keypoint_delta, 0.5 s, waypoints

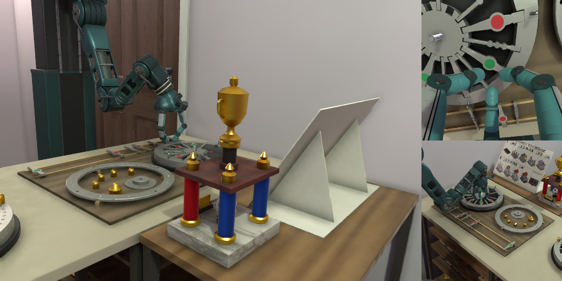R -130 268 1096, 1 100 -1, -99 1 -16, 24, tips 0 -20 152, 18 10 152, -18 10 153. Base. Camera 353, 1 24 97, 100 -5 0

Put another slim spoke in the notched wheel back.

R378514561502501491493500516t500500500i500500500m501500500 B500500500
